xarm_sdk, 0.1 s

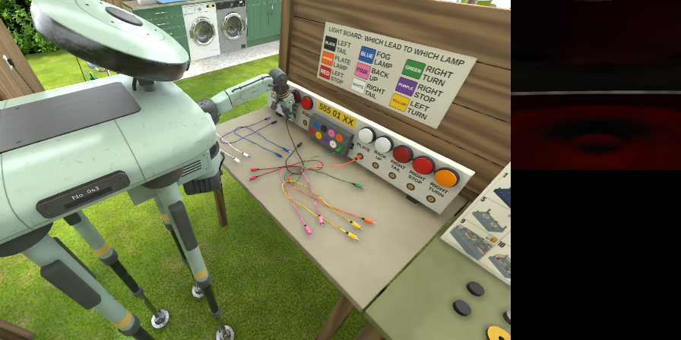R 857 276 893, 40 0 -92, -1 -100 0, 13. Base. Camera 44 -544 1559, 42 60 -68, 81 -59 -1
arm.set_servo_cartesian([856.6, 276.0, 892.5, -180.0, -23.7, -0.7])
arm.set_gripper_position(91)
base.move(0.0, 0.0, 0.0)

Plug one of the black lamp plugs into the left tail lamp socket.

arm.set_servo_cartesian([855.7, 275.8, 892.6, -180.3, -23.4, -0.5])
arm.set_gripper_position(170)
